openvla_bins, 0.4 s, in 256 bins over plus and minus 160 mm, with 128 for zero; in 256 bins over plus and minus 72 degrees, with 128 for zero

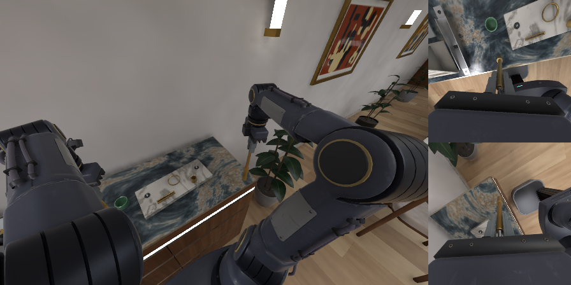R 151 24 586, 0 77 64, 14 64 -76, 12. L -364 166 435, 0 76 65, 97 -16 19, 12. Base. Camera 687, 0 -76 -65

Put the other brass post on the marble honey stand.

63 103 140 128 78 86 0 140 87 160 128 128 128 0 128 128 128
